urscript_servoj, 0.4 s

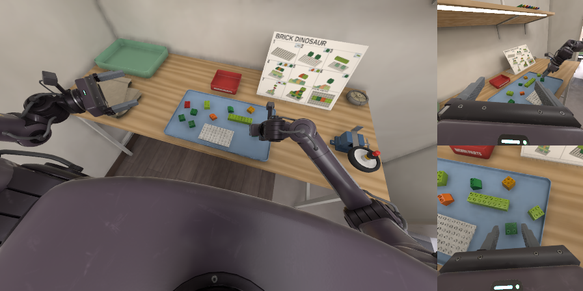R joints 28 30 -44 105 -52 -61 -93, 535 -65 66, 55 16 -82, 28 -96 1, 48. L joints -3 119 -63 107 72 37 -93, 423 403 299, 70 -70 -10, -70 -67 -25, 110. Torso joints 723. Camera 117 18 635, 45 11 -89, 24 -97 0
servoj([0.4947, 0.5265, -0.7649, 1.8262, -0.9150, -1.0603, -1.6277]) # right
rq_move(143) # right
servoj([-0.0457, 2.0763, -1.1043, 1.8712, 1.2499, 0.6406, -1.6163]) # left
rq_move(0) # left
set_torso([0.723])

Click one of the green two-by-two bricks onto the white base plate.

servoj([0.5115, 0.5305, -0.7791, 1.8063, -0.8776, -1.0401, -1.6523]) # right
rq_move(142) # right
